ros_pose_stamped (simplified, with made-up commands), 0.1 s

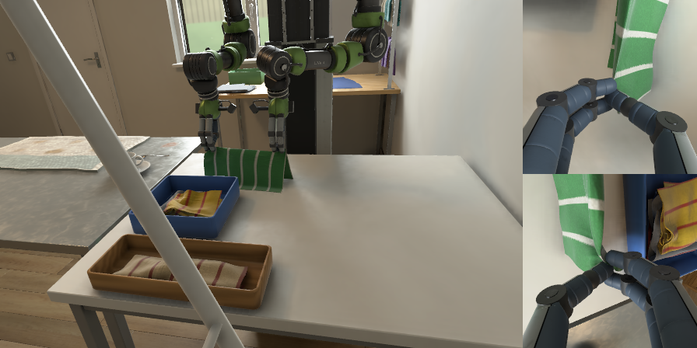R 325 -239 118, 38 0 -92, 92 -4 38, 0, tips 0 -5 144, 12 5 147, -12 -1 144. L 337 -27 119, 38 -1 -92, -92 5 -38, 0, tips 0 4 141, 12 -2 142, -12 -2 145. Base. Camera 1213 123 451, -88 -21 -42, -20 98 -7
right_pose: {position: {x: 0.3253, y: -0.2390, z: 0.1176}, orientation: {x: 0.709, y: 0.678, z: 0.139, w: 0.135}}
right_gripper: {position: 0.0000}
right_thumb: {thumb_x: 0.0000, thumb_y: -0.0050, thumb_z: 0.1443}
right_index: {index_x: 0.0115, index_y: 0.0045, index_z: 0.1466}
right_middle: {middle_x: -0.0115, middle_y: -0.0006, middle_z: 0.1437}
left_pose: {position: {x: 0.3368, y: -0.0270, z: 0.1186}, orientation: {x: -0.677, y: 0.710, z: -0.137, w: 0.140}}
left_gripper: {position: 0.0000}
left_thumb: {thumb_x: 0.0000, thumb_y: 0.0036, thumb_z: 0.1408}
left_index: {index_x: 0.0115, index_y: -0.0020, index_z: 0.1424}
left_middle: {middle_x: -0.0115, middle_y: -0.0015, middle_z: 0.1455}
base: {forward: 0.0000, left: 0.0000, turn_left: 0.000}

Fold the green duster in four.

right_pose: {position: {x: 0.3353, y: -0.1990, z: 0.1334}, orientation: {x: 0.699, y: 0.680, z: 0.159, w: 0.153}}
right_thumb: {thumb_x: 0.0000, thumb_y: 0.0179, thumb_z: 0.1305}
right_index: {index_x: 0.0115, index_y: -0.0154, index_z: 0.1363}
right_middle: {middle_x: -0.0115, middle_y: -0.0135, middle_z: 0.1362}
left_pose: {position: {x: 0.3437, y: 0.0131, z: 0.1335}, orientation: {x: -0.676, y: 0.703, z: -0.155, w: 0.159}}
left_thumb: {thumb_x: 0.0000, thumb_y: -0.0101, thumb_z: 0.1329}
left_index: {index_x: 0.0115, index_y: 0.0066, index_z: 0.1380}
left_middle: {middle_x: -0.0115, middle_y: 0.0160, middle_z: 0.1356}
base: {forward: 0.0000, left: 0.0001, turn_left: 0.000}
